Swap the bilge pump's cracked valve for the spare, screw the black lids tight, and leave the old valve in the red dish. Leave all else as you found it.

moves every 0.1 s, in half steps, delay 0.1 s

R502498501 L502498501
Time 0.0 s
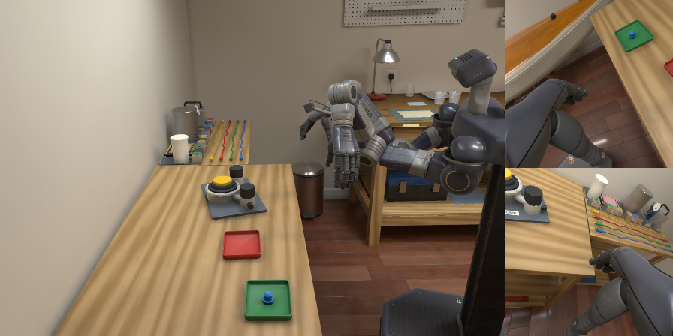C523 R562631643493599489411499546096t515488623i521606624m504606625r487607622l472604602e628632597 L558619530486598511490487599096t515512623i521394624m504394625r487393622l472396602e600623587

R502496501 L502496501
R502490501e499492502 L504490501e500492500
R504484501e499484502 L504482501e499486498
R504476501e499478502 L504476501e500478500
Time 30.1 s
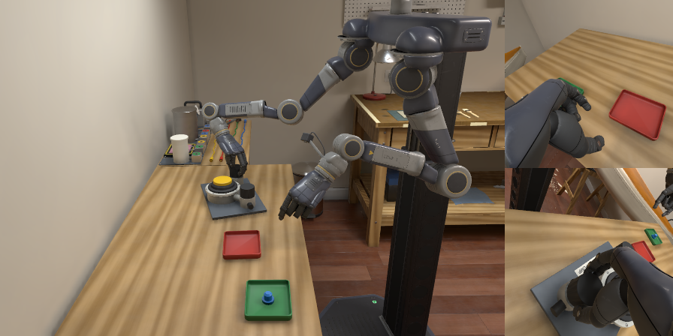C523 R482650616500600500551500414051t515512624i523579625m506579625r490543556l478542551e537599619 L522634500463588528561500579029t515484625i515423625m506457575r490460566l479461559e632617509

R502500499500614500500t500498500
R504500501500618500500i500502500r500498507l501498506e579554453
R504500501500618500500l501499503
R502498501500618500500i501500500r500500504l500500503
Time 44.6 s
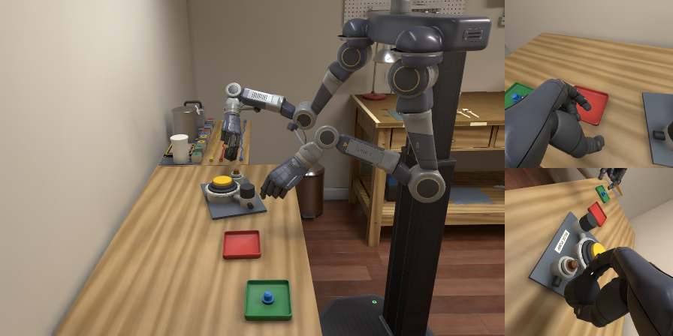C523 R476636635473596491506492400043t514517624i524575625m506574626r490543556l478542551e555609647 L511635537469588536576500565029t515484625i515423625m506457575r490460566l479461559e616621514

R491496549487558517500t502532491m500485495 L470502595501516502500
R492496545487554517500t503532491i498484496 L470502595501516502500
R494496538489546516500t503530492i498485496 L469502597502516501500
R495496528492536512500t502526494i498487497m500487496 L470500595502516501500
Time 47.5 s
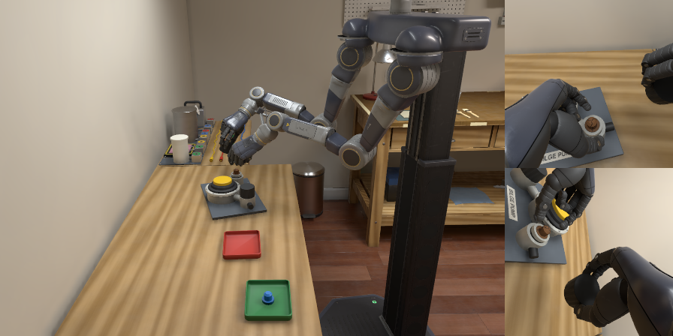C523 R473636648455589499458477412043t515517624i524575625m507575626r490543556l478542551e568617641 L485642616482587547594500535029t515483625i515423625m506457575r490460566l479461560e581611552

L488526492t500495500
L488534492t500496500i500504500
L493530494t500497500i500504500
L499518496t500496500i500504500
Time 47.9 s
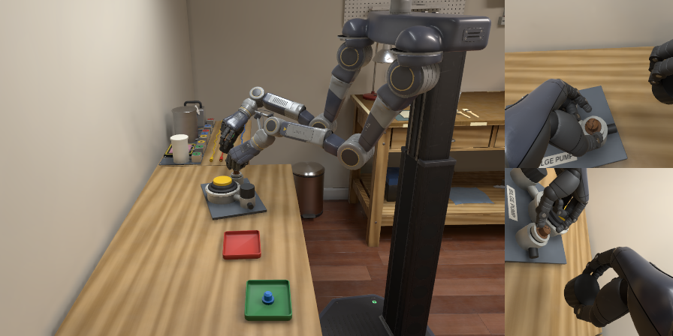C523 R473636648455589499458477412043t515517624i524575625m507575626r490543556l478542551e568617641 L482648615483587547594500535021t515477624i515428625m506457575r490460566l479461560e579611552

L502508499i500504500
Lt500497500i500504500
L502498499t500496500i500504500
Li499504500
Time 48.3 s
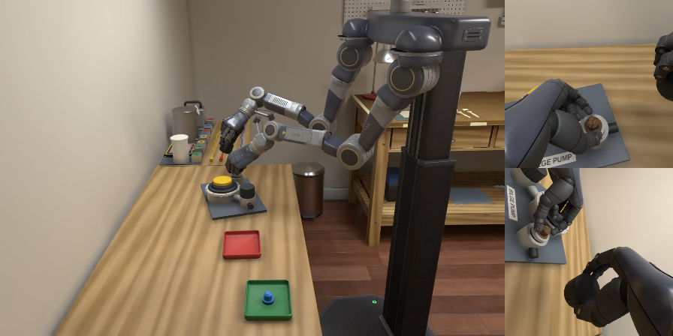C523 R473636648455589499458477412043t515517624i524575625m507575626r490543556l478542551e568617641 L482650615482587547594500535014t515474624i516432625m506457575r490460566l479461560e579611552

Lt500496500i500504500
Lt500496500i500504500
Li500505500
Lt499501500i500505500
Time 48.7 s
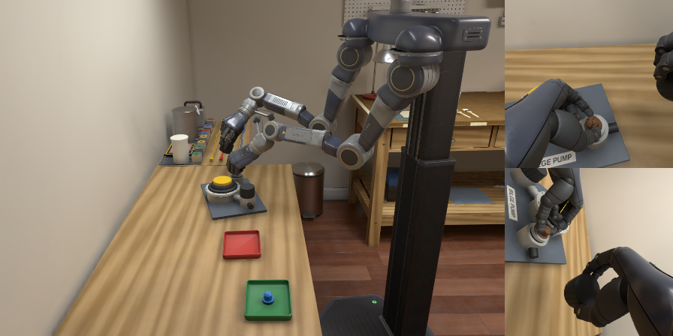C523 R473636648455589499458477412043t515517624i524575625m507575626r490543556l478542551e568617641 L482650615482587547594500535008t516470624i515437625m506457575r490460566l479461560e579611552

Lt500496499i501504499m500500499r500500499l500500499
Lt501488497i502509497m500500497r500500497l500500498
Lt501481494i502514494l501500497
Li502515494m500500497r500500497
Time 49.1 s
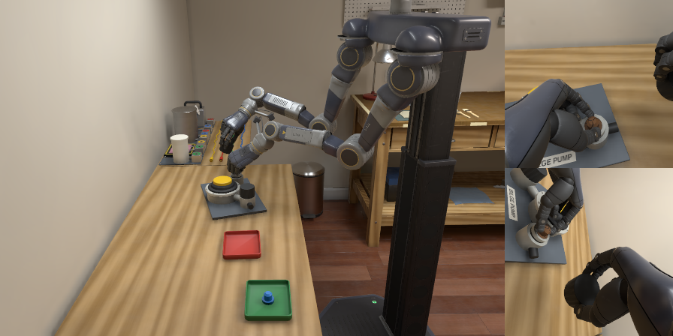C523 R473636648455589499458477412043t515517624i524575625m507575626r490543556l478542551e568617641 L482650614482587547594500535007t515469624i516439625m506456573r490460565l479461558e579611552

Lt502483494i503516494m500500497r500500497l501499497
Lm500500497r500500497
L502494499t502483495m500500497r500500497l500500498
L501488496m500500497r500500497l500500498
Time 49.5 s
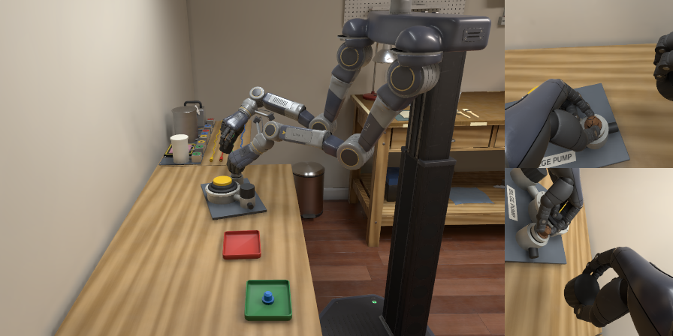C523 R473636648455589499458477412043t515517624i524575625m507575626r490543556l478542551e568617641 L482650615482587547594500535006t515468624i517439625m506456569r490460561l479460555e579611552

L503476488
L504466476500498500500m500500497r500499497l500499498
L506462456500496500500
L507462436500494500500m500500497l500499498
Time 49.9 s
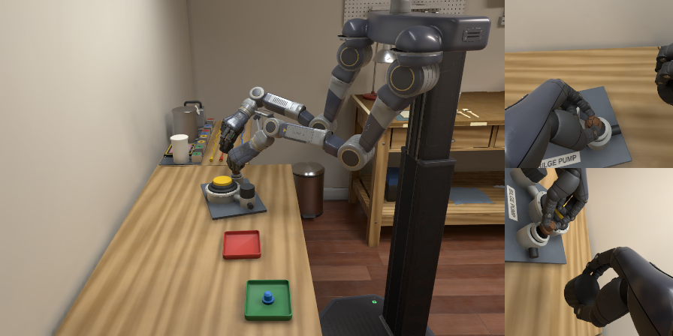C523 R473636648455589499458477412043t515517624i524575625m507575626r490543556l478542551e568617641 L482645611482587546593500536006t515468624i517438625m506456566r490460558l479460553e581612550

L508470415500494500500
L510476401500492500500m500499498r499499499l500499499
L512484395500492500500
L512490394500492500500
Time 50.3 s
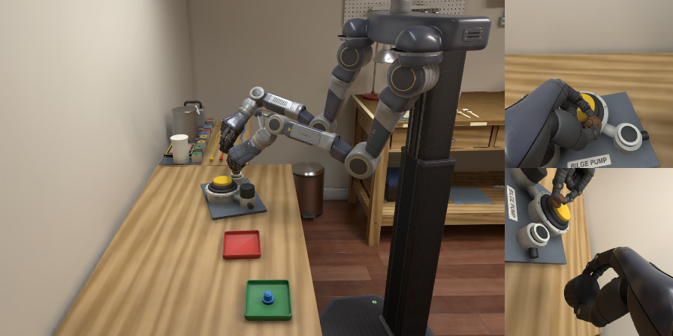C523 R473636648455589499458477412043t515517624i524575625m507575626r490543556l478542551e568617641 L484639592479587545591500541006t515468624i517438625m506456563r490459556l478458551e586617541

L510498393500490500500t503483494r500498499
L510502393500490500500
L510508393500492500500
L510514395500492500500
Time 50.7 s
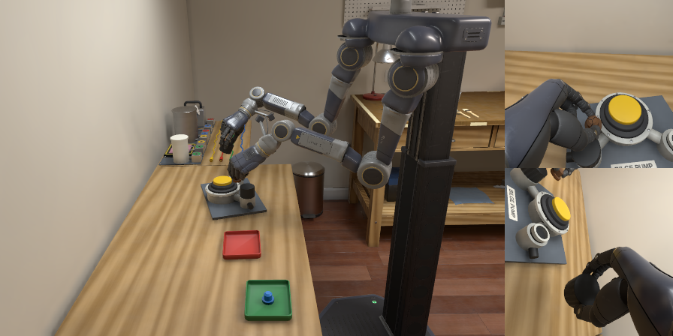C523 R473636648455589499458477412043t515517624i524575625m507575626r490543556l478542551e568617641 L486639569476587544588500547006t516467624i517438625m506455563r490457556l478458551e593621533

L512520395500492500500
L512524395500490500500
L512526395500490500500
L509526397500492500500
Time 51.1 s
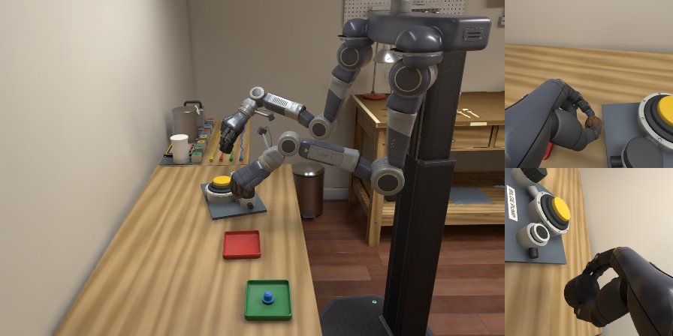C523 R473636648455589499458477412043t515517624i524575625m507575626r490543556l478542551e568617641 L487643546474587542585500553006t516467624i517438625m506455563r490457556l478458551e600622527

L509528399500492500500
L510532401500490500500
L510538409499492502500
L509542420499494502500
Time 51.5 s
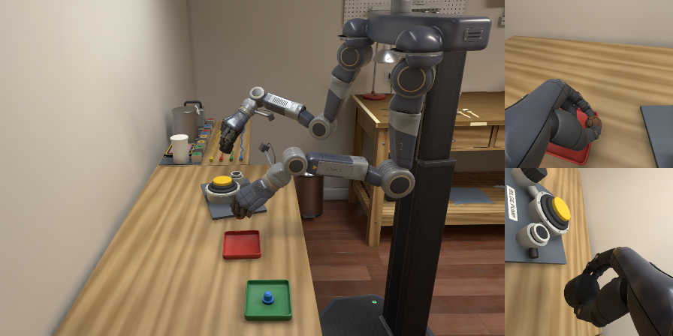C523 R473636648455589499458477412043t515517624i524575625m507575626r490543556l478542551e568617641 L489650524471587541581500558006t516467624i517438625m506455563r490457556l478458551e603622524

L509542438500494500500
L507540458
L504534476500498500500
L503524488
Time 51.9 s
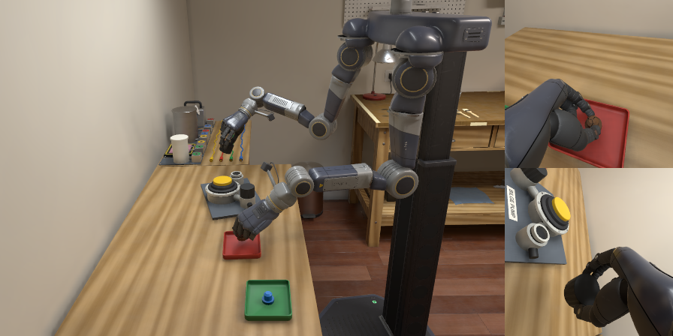C523 R473636648455589499458477412043t515517624i524575625m507575626r490543556l478542551e568617641 L490659513470587540580500561006t516467624i517438625m506455563r490457556l478458551e603622524

L503514497
L502508499
hold
hold
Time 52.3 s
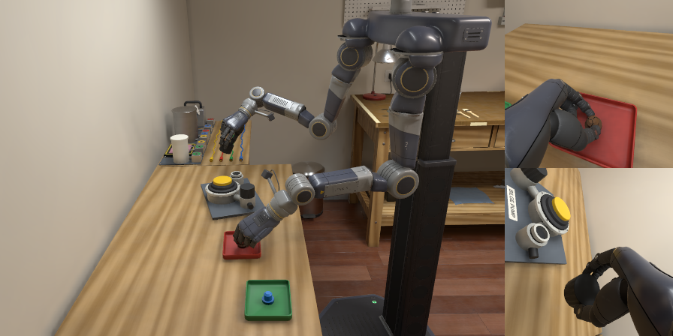C523 R473636648455589499458477412043t515517624i524575625m507575626r490543556l478542551e568617641 L490663511470587540579500561006t516467624i517438625m506455563r490457556l478458551e604622524

Lt503483494i501516494
hold
hold
hold
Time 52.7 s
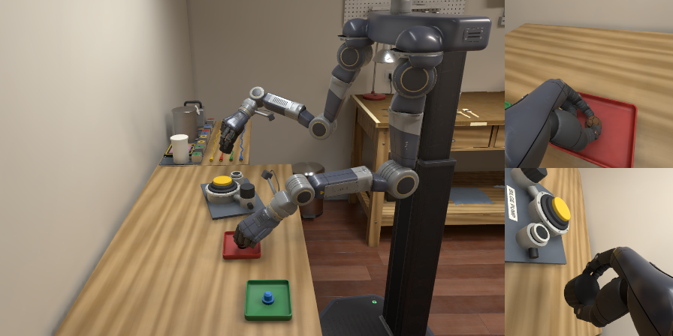C523 R473636648455589499458477412043t515517624i524575625m507575626r490543556l478542551e568617641 L490663511470587540579500561006t517467624i515438625m506455563r490457556l478458551e604622524

L502500501
hold
L502498501
hold
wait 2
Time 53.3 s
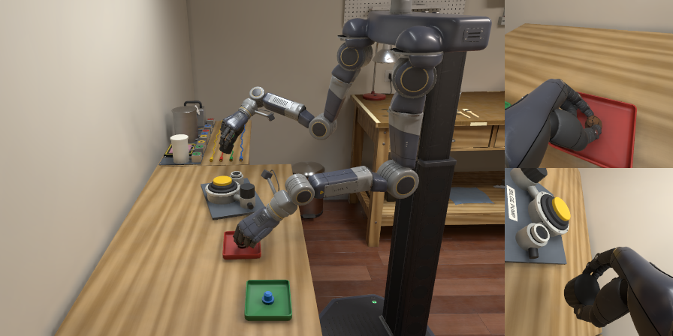C523 R473636648455589499458477412043t515517624i524575625m507575626r490543556l478542551e568617641 L490663511470587540579500561006t517467624i515438625m506455563r490457556l478458551e604622524

L502500501500498500500t500491497i501509497
Lt500499500i500501500
Lt500501500i500499500
L502496499500498500500t500502500i500498500
L502490499t500503500i500497500
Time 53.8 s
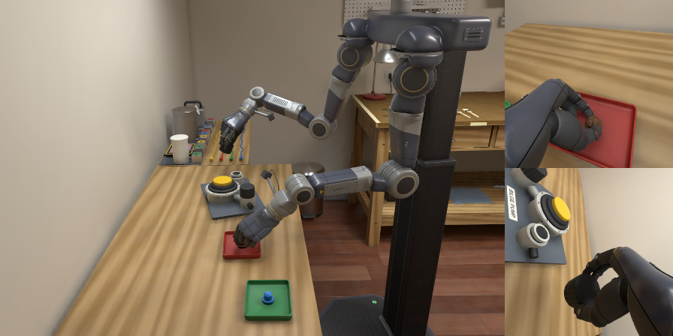C523 R473636648455589499458477412043t515517624i524575625m507575626r490543556l478542551e568617641 L490663511469587539579500562009t517469624i515436625m506455563r490457556l478458551e604622524

L502482499t500508500i500493500m500500502r500501502l500501501
L504470495t499513500i500488500m500501505r500502504l500502504
L506456487500496500500m500500506l501503504
L512450470500492500500t499506500m500500506r500501506l501501505
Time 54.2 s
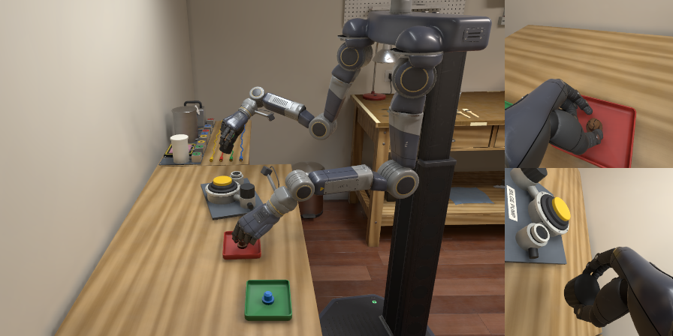C523 R473636648455589499458477412043t515517624i524575625m507575626r490543556l478542551e568617641 L490659511469587539578500562020t517477624i515429625m506456565r490458558l478459552e604622524

L519452453500488500500t499502500m500500506
L526462435500482500500m500501505l500500503
L532474420500478500500r500500502
L535488408500476500500r500500502l500500502
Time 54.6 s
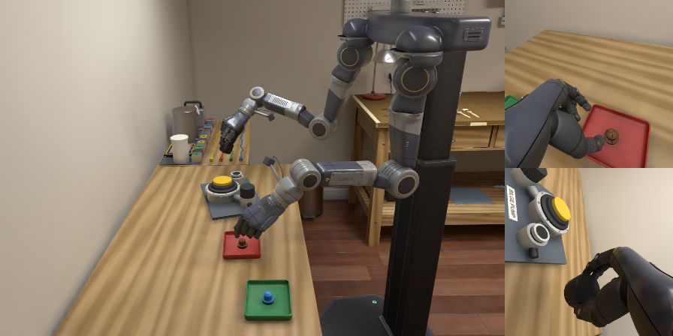C523 R473636648455589499458477412043t515517624i524575625m507575626r490543556l478542551e568617641 L494648499465587535570500571029t516483624i515423625m506456573r490459564l478461558e604622524

L536496404500476500500r500500502
L537500402500474500500
L537500402499474502500
L536506406499474502500
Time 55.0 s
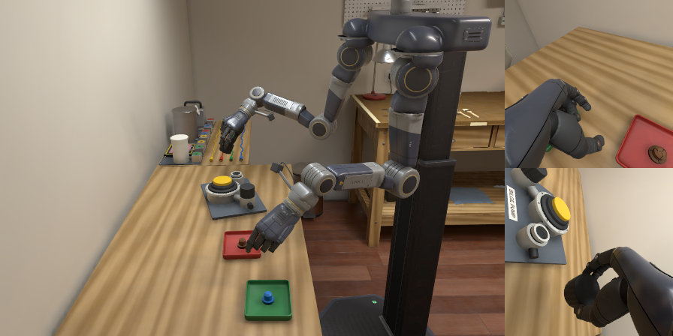C523 R473636648455589499458477412043t515517624i524575625m507575626r490543556l478542551e568617641 L502648478459587528555500583028t515483624i515423625m506457574r490459566l478461559e603622524

L535512410500476500500e473500507
L529518423500478500500
L524522440500482500500
L518520457498488499500
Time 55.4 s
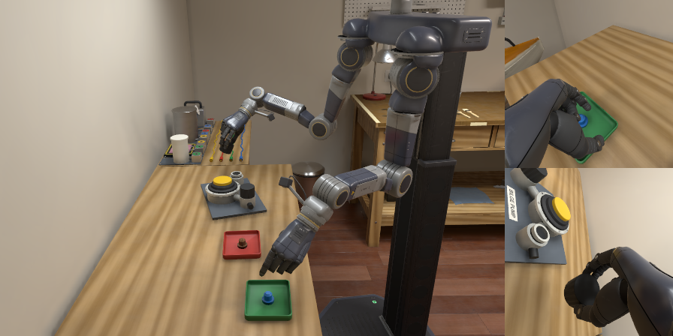C523 R473636648455589499458477412043t515517624i524575625m507575626r490543556l478542551e568617641 L508651459454586521540500592028t515483624i515423625m506457574r490459566l478461559e599622525

Rt503523495i497487497 L511516476498494499500
L505508489
L503502497500498500500
Rt502525494m500488496
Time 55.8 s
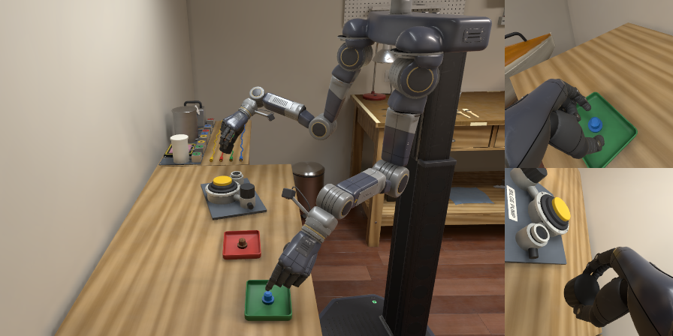C523 R473635648455589499458477412043t516517624i524575625m507574626r490543556l478542551e568617641 L510654454453587518536500593028t515483624i515423625m506457574r490459566l478461559e598622525

Rt502528493i497485497m500487495
Rt502532491i497483496m500484495 Lt500496500i500504500
L497506495t500495500i500505500
L492516490i500505500
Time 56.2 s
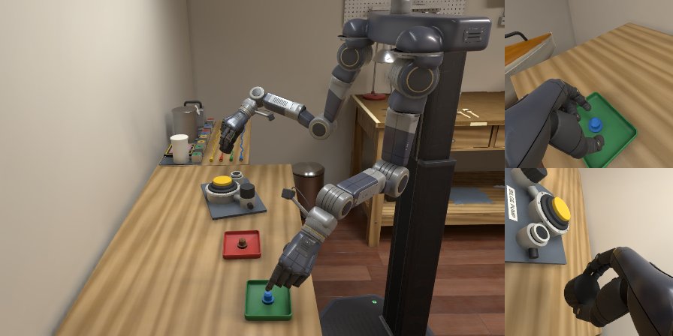C523 R473636648455589499458477412043t516517624i523575625m506574625r490543556l478542551e568617641 L510654454454587518536500593027t515482624i515424625m506457574r490459566l478461559e598622525

L489528487t500496500i500505500
L489536487t500496500i500505500
Rt500525495i498487498m501488497 L494530490i500505500
Rt500523495i498488498m501489497 L499520496t500496500i500505500
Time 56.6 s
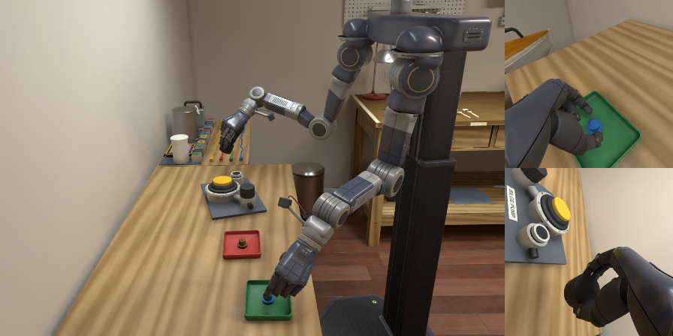C523 R473636648455589499458477412043t516517624i523575625m506574625r490543556l478542551e568617641 L507660452454587518536500593018t516477624i515431625m506457574r490459566l478461559e594622525

L502510501t500496500i500505500
Lt499496500i500505500
Lt499496500i500505500
Rt501525494i498487497m500488496 Lt499495500i500505500
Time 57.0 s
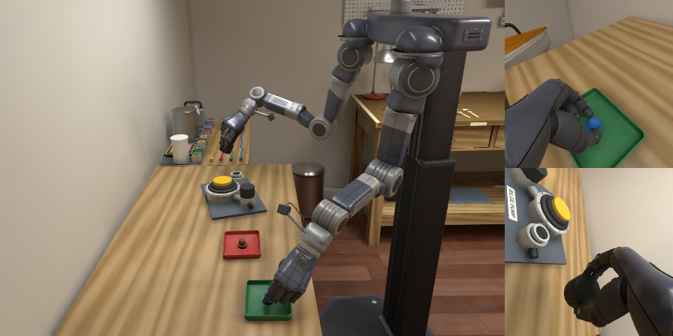C523 R473635648455589499458477412043t515517624i523575625m507575626r490543556l478542551e568617641 L507663451453587518536500593010t515472624i515437626m506457574r490459566l478461559e593622525

Rt501528493i498485497m500487496 Lt500499500i500501500
Rt502531492i498484497m500485495 Lt501494498i501507498m500500499l501500499
Rt502532491i498483496m500484495 Lt501487496i502513495m500500497r500500497l501500497
Lt502483494i503517493
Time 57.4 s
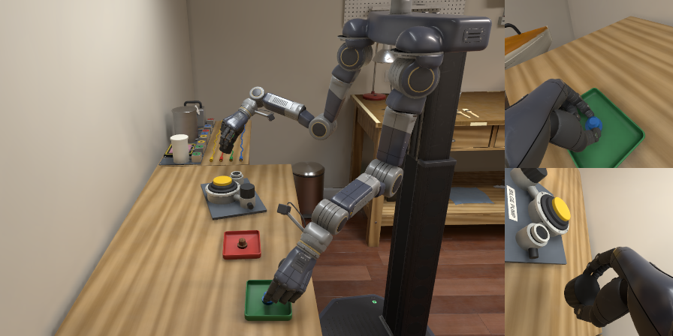C523 R473636648455589499458477412043t514517624i523575625m507574626r490543556l478542551e568617641 L507663451454587518536500593007t515470624i516440625m507456573r490459565l479461558e593622525

L502498499i503516494m500500497r500500497l501500497
L502492499t502483495m500500497r500500497l501500498
Rt502525494i498487497m500488496 L499484502i503516494m500500497l500500498
Rt502523495i498488498m500489497 L499472510500502500500m500500497r500500497l500500498
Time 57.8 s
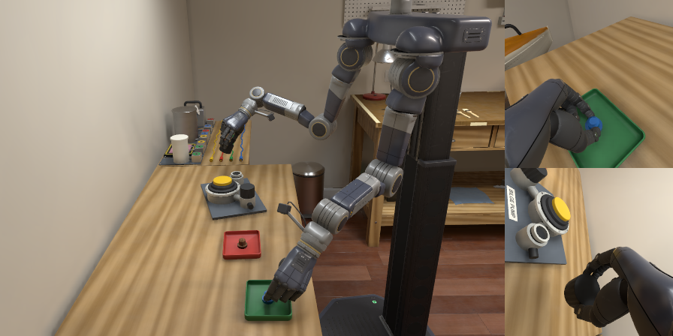C523 R473636648455589499458477412043t514517624i523575625m506574626r490543556l478542551e568617641 L507661451453587518536500593007t515470624i516440625m507456569r490460561l479461555e593622525

L498460522500504500500
L495454540500506500500m500500497r500499497l500499498
L493452558500510500500
L490458576500512500500m500500497r500499498l500499498
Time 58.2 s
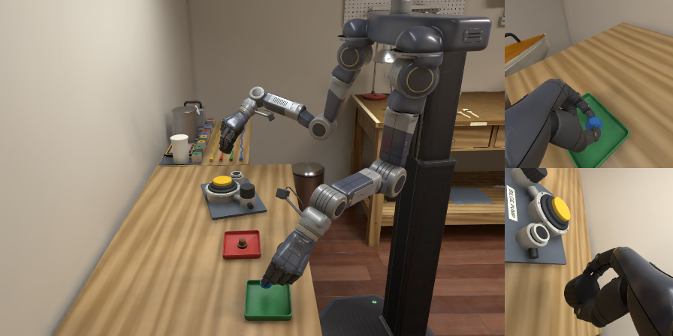C523 R473636648455589499458477412043t515517624i523575625m506575626r490543556l478542551e568617641 L505652460454587520540500591007t515470624i517440625m507456566r490459558l479460553e597622525

Rt501525494i498487497m501488496 L488468590502514501500
Rt502528493i498485497m500486495 L486478598502516501500
Rt502531492i498484497m500485495 L485486602500516500500m500499499r499499499l500499499
Rt502532491i498483496m500484495 L485488602500516500500
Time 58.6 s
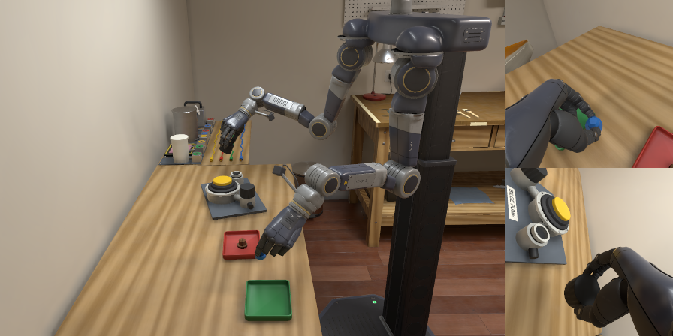C523 R473636648455589499458477412043t515517624i524575625m506574625r490543556l478542551e568617641 L502647481457587525550500587007t515470624i517440625m507456564r490458557l478459551e607623524

L485488602502516501500
Rt502529493i498485497m500486496 L485488602502516501500
Rt502523495i498488498m500489497 L485488602500516500500
L485488602500516500500
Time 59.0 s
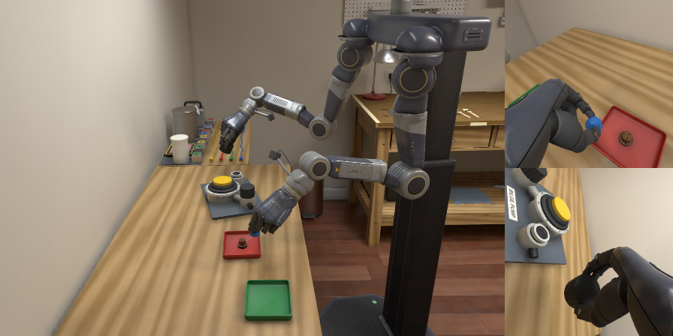C523 R473636648455589499458477412043t514517624i524575625m506574625r490543556l478542551e568617641 L499644501460587529559500581007t515470624i517440625m507455563r490458556l478458551e610622522

L485488602500516500500
L485488602500516500500
L487488602502516501500
L485486602502516501500
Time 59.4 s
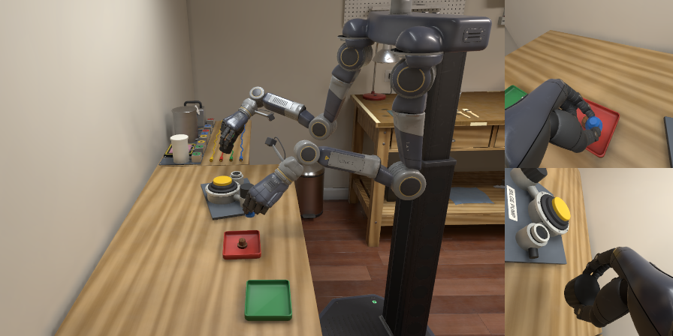C523 R473636648455589499458477412043t514517624i524575625m506575626r490543556l478542551e568617641 L495642527464587534569500572007t515470624i517440625m507455563r490458556l478458551e608623522

L485488600500514500500
L485488602500514500500
L485488602502516501500t503483495r500499499
L485488602502516501500e466494534
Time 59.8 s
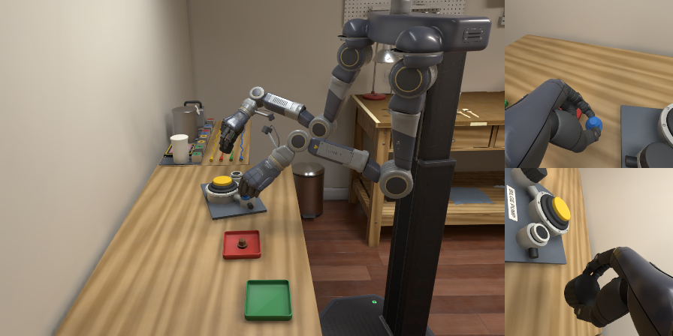C523 R473636648455589499458477412043t514517624i524575625m506575626r490543556l478542551e568617641 L492639549468587538577500564007t516470624i517440625m507455563r490457556l478458551e600622526

L485488600500516500500
L487490602500516500500
L485494600500516500500
L487496602500516500500
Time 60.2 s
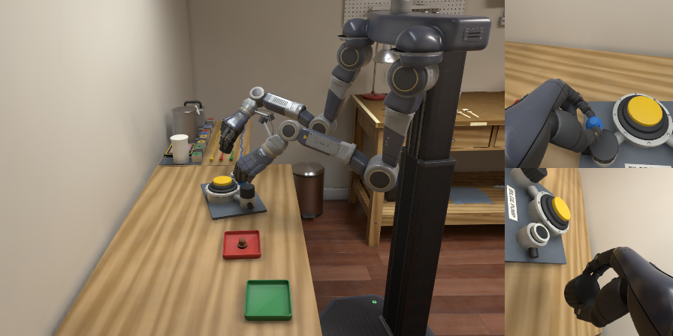C523 R473636648455589499458477412043t514517624i524575625m506575626r490543556l478542551e568617641 L488638572473587542584500554007t516470624i517440625m507455563r490457556l478458551e593620534

L485496600502516501500
L485498602502516501500
L485500600500514500500
L486506596500514500500
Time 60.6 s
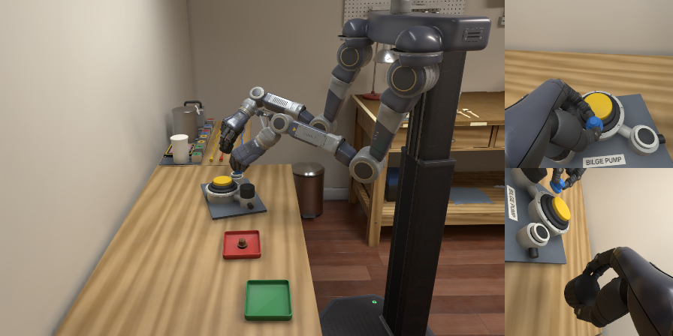C523 R473636648455589499458477412043t514517624i524575625m506575626r490543556l478542551e568617641 L485638595478587545590500544007t516470624i517440625m507455563r490457556l478458551e584616543

L489514588502514501500
L491520572502512501500
L494522554502508501500
L497518534499506502500
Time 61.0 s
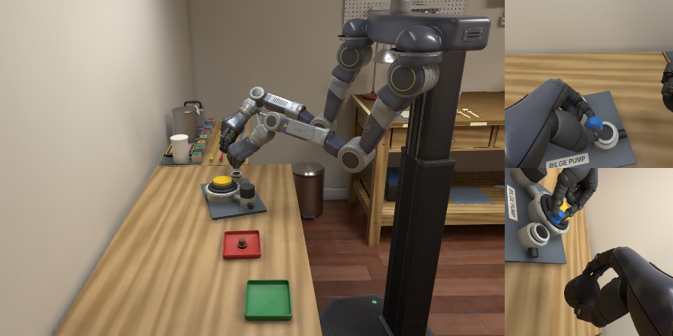C523 R473636648455589499458477412043t514517624i524575625m506575626r490543556l478542551e568617641 L482642612482587547593499536007t516470624i517440625m507455563r490457556l478458551e579611550

L500512516
L500504506
hold
hold
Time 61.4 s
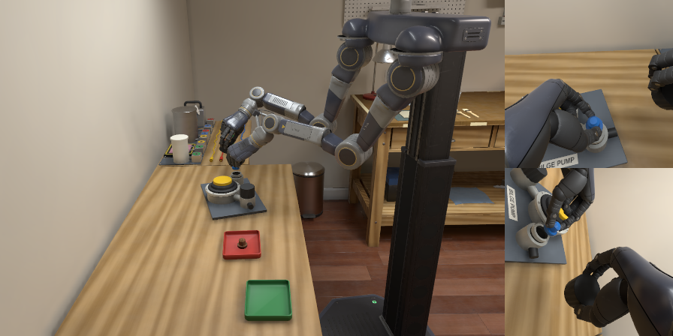C523 R473636648455589499458477412043t514517624i524575625m506575626r490543556l478542551e569617641 L482644615482587546594500535007t516470624i517440625m507455563r490457556l478458551e578610551

L503500497
hold
L504504495
L504510495
L504516495
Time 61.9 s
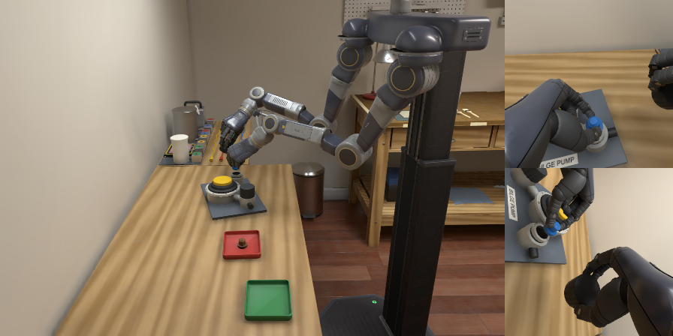C523 R473636648455589499458477412043t514517624i524575625m506575626r490543556l478542551e568617641 L482645614482587547594500535007t516470624i517440625m507455563r490457556l478458551e578611551

L504520495
L504520495
L503514497
L502510499
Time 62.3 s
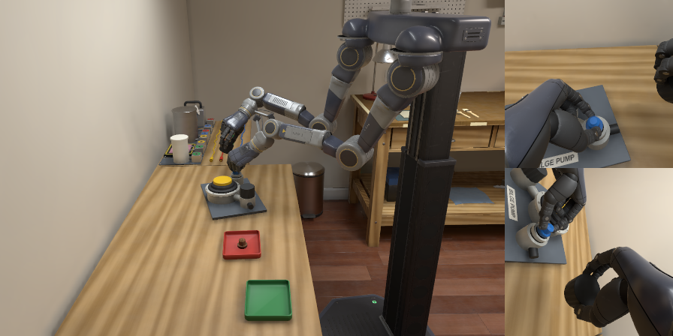C523 R473636648455589499458477412043t514517624i524575625m506575626r490543556l478542551e568617641 L482649614482587547594500535007t516470624i517440625m507455563r490457556l478458551e579611550

L502508499
hold
hold
hold
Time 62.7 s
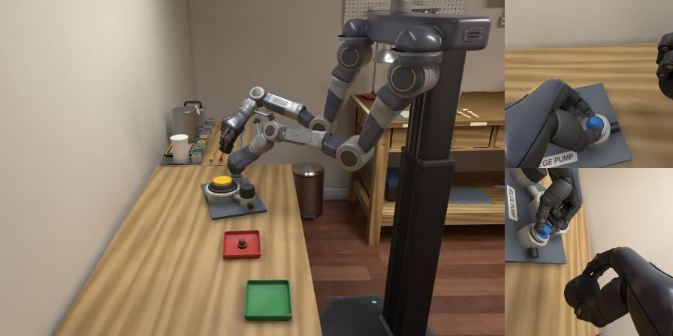C523 R473636648455589499458477412043t514517624i524575625m506575626r490543556l478542551e568617641 L482651614482587547594500535007t517470624i517440625m507455563r490457556l478458551e579611550

hold
Lt501491498i501508498
R501498496 L502500499500498500500t499500500i500501500
R502498494500498500500 Lt500501500i500499500
L502498499t500502500i500498500
R503498497502498499500 L502492499t500503500i500496500
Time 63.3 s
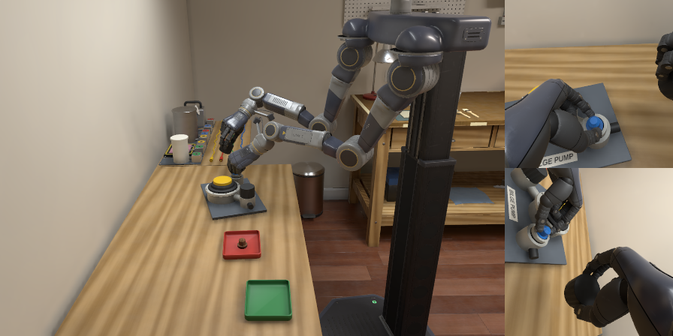C523 R473636647455589498458477412043t514517624i524575625m506575626r490543556l478542551e568617641 L482651614482587546593500536010t517472624i517438626m507455563r490457556l478458551e579611550

R503498497502498499500 L504482495t500508500i500491500m500501503r500501502l500501501
R503496497500498500500 L508468486t499515500i499483500m500500506r500502506l501502505
R503496497500498500500 L512460470500498500500t499521500i499477500m500500506r500501504l500501504
R503498497500498500500 L520456448500496500500i499482500m500500506r500503504l501502504
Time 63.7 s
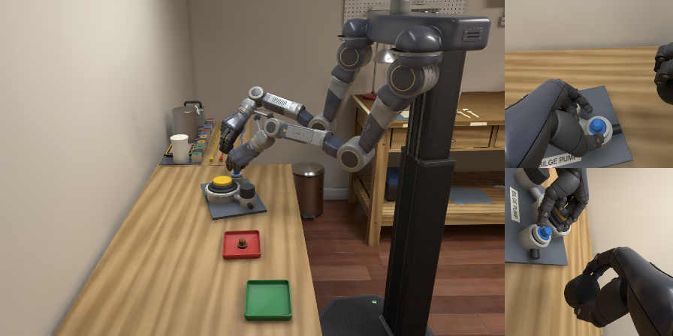C523 R473636647456590498459478411043t514517624i524575625m506575626r490543556l478542551e568617641 L483646612482587546593500536028t516483625i516425626m507456567r490459559l478460554e579612550

L528460429500494500500m500501505r500502504l501501504
R503498497500498500500t503523495i497488497 L532472413500492500500l501501504
R503496497502498499500 L537482402501488498500m499500502
R503498497502498499500 L538490396501486498500r500499502
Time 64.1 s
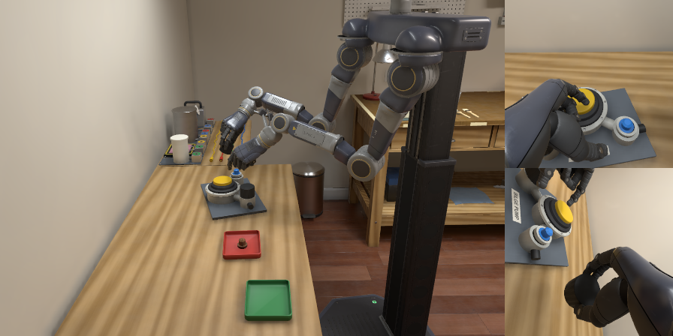C523 R473636647456590498461479411043t515517624i523575625m506574626r490543556l478542551e568617641 L488639596479587545591500541047t515496625i516411626m507457573r490461564l479461558e586617542

R503498497t502526494i498486497m501487496 L538494396498484499500m500500501
R503498497500498500500t502529493i498484497m501486496 L538494396498484499500
R504498495501494498500t502532491i498483496m500484495 L538494396498486499500
R505498481505480491500 L539496395498486499500
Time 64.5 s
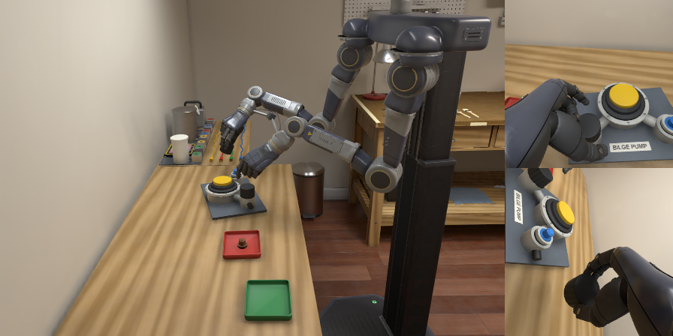C523 R473636646457590497463480409043t516517624i523575625m507574626r490543556l478542551e567616642 L497637570474587542585500553048t516496624i516411626m506457574r490460565l479461559e599622528

R509500467511462484500m500485495 L540496397500484500500
R510500457514450479500 L538496396500484500500
R512502449515442477500 L538496396499484498500
R512502447515440475500 L538496396499484498500
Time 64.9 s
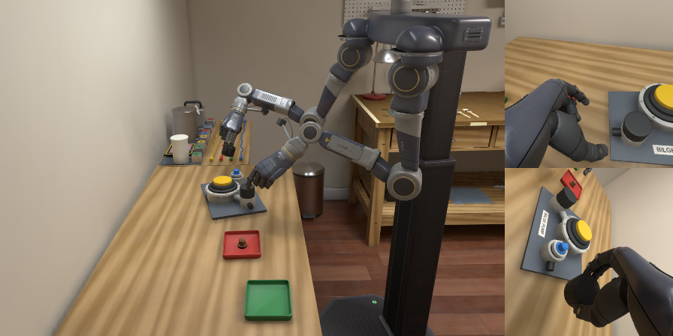C523 R475636639470595494489490401043t516517624i523575625m506574626r490543556l478542551e559612645 L505636550470587539579500561048t516496624i516411626m506457574r490460565l479461559e608622521

R512502447516440473500 L538496396500486500500
R514502448515438475500 L538494396500486500500
R515502446512438478500t500529493i498485497m500486496 L540494397498484499500e547488473
R514502448511438484500t501532491i498483496m500485495 L540494399498484499500
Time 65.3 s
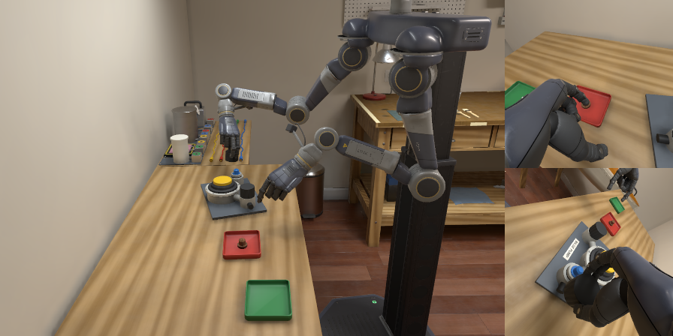C523 R479638626494600497540499409043t515517624i523575625m506574626r490543556l478542551e541599646 L514635524466588534570500571048t516496624i516411626m506457574r490460565l479461559e622620512

R513502452509438490500 L537496400498486499500
R513502458506442493500 L535496408500486500500
R511502466501450496500 L531496425500488500500
R509502475500464500500e480478488 L520496448498492499500
